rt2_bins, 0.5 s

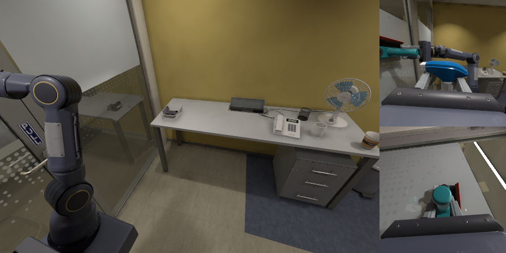R 485 -49 1534, 66 74 8, -2 -9 100, 31. L 324 85 1511, 0 -100 -1, -100 0 -5, 55. Base. Camera -454 -57 1607, 30 -76 -58, -94 -33 -6

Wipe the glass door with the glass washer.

0 128 128 99 128 128 128 255 128 128 128 128 128 128 131 128 128 128
